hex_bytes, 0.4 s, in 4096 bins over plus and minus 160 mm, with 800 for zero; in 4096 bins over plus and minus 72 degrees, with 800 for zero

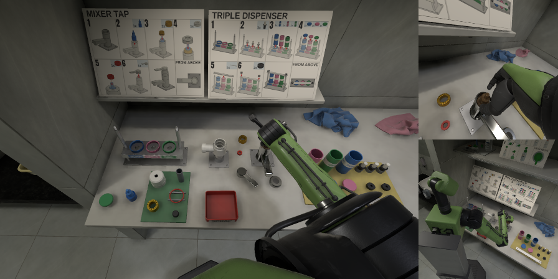R 240 652 487, -14 97 22, 84 0 54, 26, tips 15 18 124, 15 75 125, 6 43 75, -10 40 67. Base. Head -25 53. Camera 787, 0 80 60, 100 0 0

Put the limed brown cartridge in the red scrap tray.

7DF80188D80F7FD7C5B9A800800800800800800800800800800800800800800800800800
